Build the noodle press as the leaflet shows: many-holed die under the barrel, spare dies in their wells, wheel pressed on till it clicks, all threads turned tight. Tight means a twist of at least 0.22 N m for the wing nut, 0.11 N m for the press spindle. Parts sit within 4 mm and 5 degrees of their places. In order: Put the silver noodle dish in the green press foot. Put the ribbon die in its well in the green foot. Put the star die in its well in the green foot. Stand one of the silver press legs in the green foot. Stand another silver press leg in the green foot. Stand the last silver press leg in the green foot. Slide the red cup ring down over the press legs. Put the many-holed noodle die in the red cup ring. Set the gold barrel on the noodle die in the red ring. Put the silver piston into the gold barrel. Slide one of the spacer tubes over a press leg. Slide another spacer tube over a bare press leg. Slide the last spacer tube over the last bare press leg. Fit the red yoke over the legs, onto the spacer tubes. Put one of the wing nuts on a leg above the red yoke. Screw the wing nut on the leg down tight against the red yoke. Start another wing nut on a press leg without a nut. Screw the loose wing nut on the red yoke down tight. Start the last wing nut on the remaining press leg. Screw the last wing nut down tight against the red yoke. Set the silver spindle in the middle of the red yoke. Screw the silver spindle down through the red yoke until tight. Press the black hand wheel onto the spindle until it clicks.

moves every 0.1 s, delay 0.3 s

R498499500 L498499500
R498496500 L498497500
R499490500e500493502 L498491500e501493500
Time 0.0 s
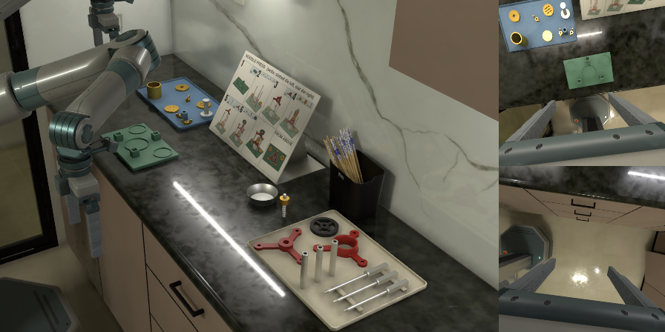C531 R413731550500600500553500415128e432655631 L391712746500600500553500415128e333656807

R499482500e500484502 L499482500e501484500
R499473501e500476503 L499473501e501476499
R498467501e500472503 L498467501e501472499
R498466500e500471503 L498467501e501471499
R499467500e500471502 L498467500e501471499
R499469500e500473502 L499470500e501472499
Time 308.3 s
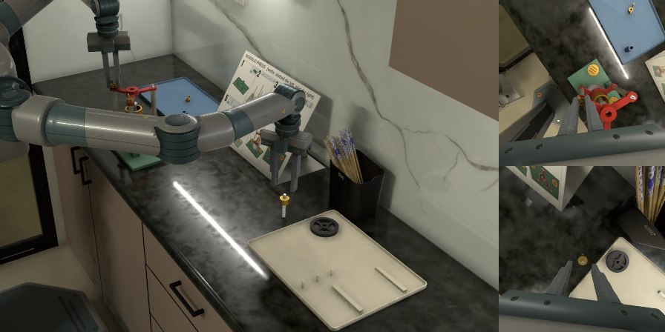C531 R526759647500600500589501454047e460691593 L392732750500600500600500504016e338664816

L498500501500577500500e505517501
L498500501500574500500
L499500500500555500500
L499500500500532500500
hold
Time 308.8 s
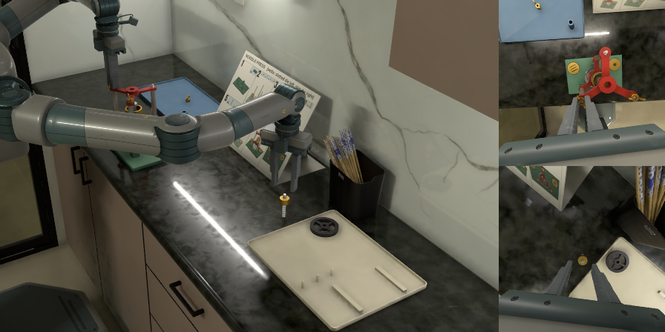C531 R526759647500600500589501454047e460691593 L392732750500600500552500415016e340671817

hold
hold
hold
L498500500500476500533
L498500500500452500500e498491499
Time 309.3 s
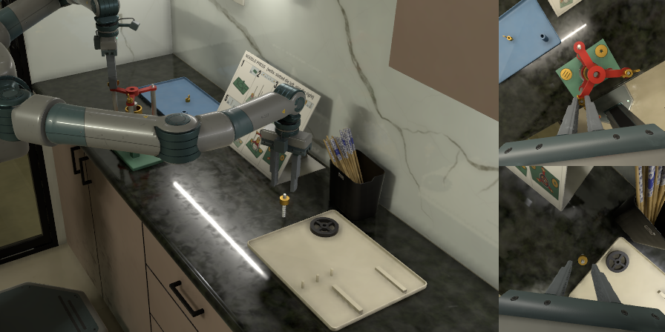C531 R526759647500600500589501454047e460691593 L392732750500600500517500401016e341673817

L499500501500433500500
L499499501500427500500e496484498
L498498501500425500500
L498499500500424500500
L498499500500423499500e496484497
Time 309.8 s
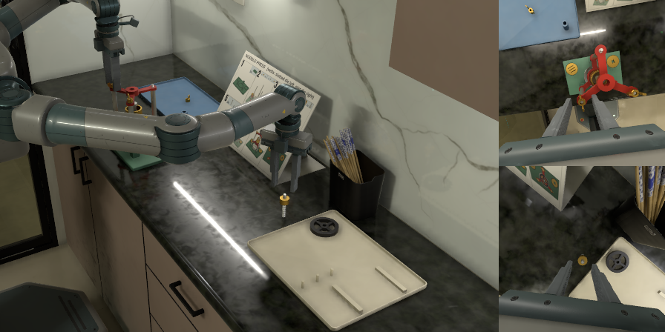C531 R526759647500600500589501454047e460691593 L392732750500600500562501421049e340671817

L499499500500423499500
L499499500500424499500
L499499500500424499500e497484496
L498499500500424500500
L498499500500423500500
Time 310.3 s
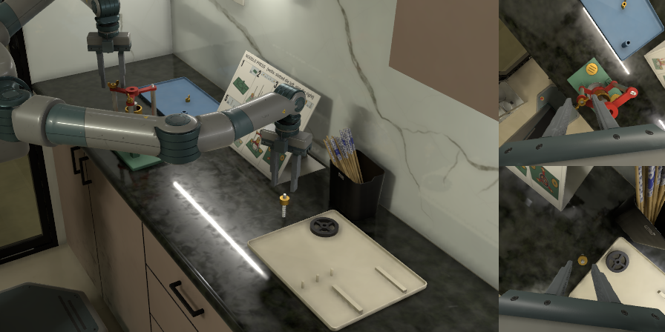C531 R526759647500600500589501454047e460691593 L392732750500600500599500516049e338664816

L498499500500423500500e497483495
L499499500500423499500
L499499501501441499460
L499499501500485500460
L499499501500530500463e503508502
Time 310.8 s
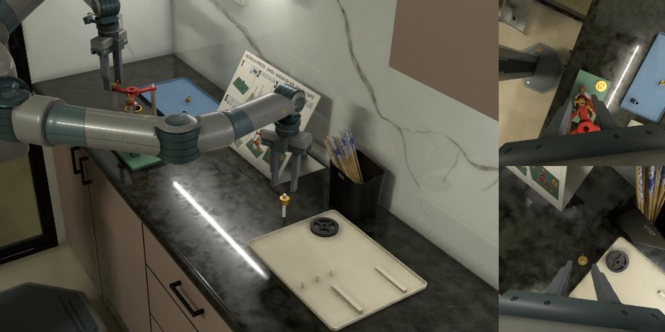C531 R526759647500600500589501454047e460691593 L392732750499600500533500594049e337658814

L499499500500560500500
L498499500500572500500
L498499500500576500500e504519505
L498499500499577500500
L498499500499577500500e503517504
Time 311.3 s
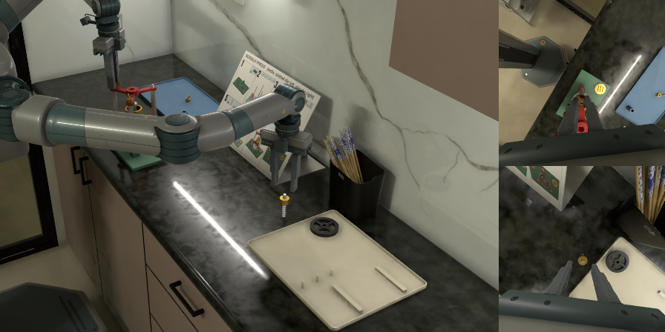C531 R526759647500600500589501454047e460691593 L392732750499600501538500592016e337657814

L498499500500577501500
L499499500500577501500
L499499500500577501500e506519503
L499499500500577501500
L498499500500577500500e504516502
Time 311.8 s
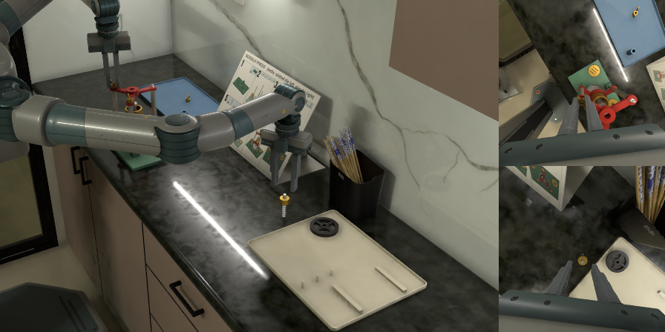C531 R526759647500600500589501454047e460691593 L392732750500600500599500511016e338663816

L498499500500577500500
L498499500500571500500
L498499501500556501500e503510501
L499499501500529501500
L498499500500490500500
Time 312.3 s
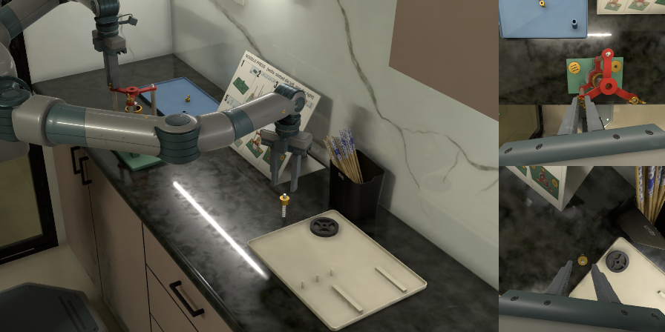C531 R526759647500600500589501454047e460691593 L392732750500600500557500418016e340670817

L498499500500456500533
L498499500500435500500e498488498
L499499501500426500500
L499499501500424500500
L499500500500424499500e497485497
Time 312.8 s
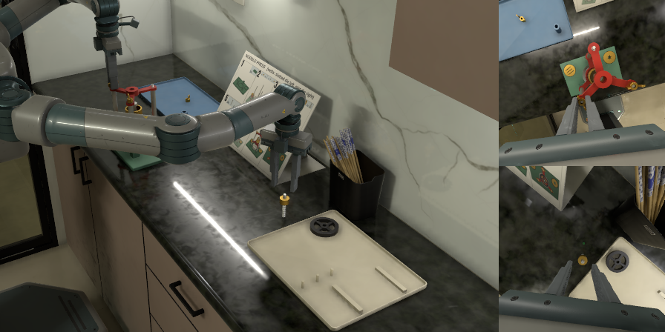C531 R526759647500600500589501454047e460691593 L392732750500600500550500413034e340672817

L498500500500424500500
L498499500500424499500
L498499500500423500500e497483496
L499499500500423499500
L499499500500424500500
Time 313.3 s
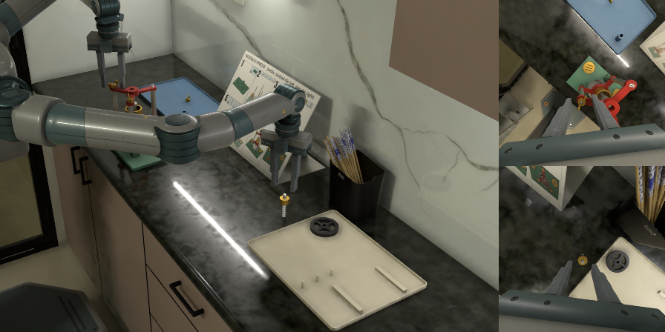C531 R526759647500600500589501454047e460691593 L392732750499600500600501501049e339666816

L499499500500424499500
L498499501500424500500e497483495
L498499501501424500500
L498499501500438500500
L499499500500461499500
